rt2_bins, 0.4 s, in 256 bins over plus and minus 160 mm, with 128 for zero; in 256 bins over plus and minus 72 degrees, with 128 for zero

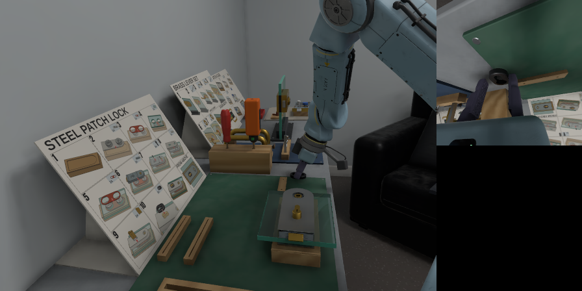R 534 -85 17, 34 16 -93, -40 92 1, 38. Base. Camera 122 612 403, 68 -65 -34, -71 -70 -8

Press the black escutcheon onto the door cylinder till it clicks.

0 128 128 128 128 128 128 255 128 128 128
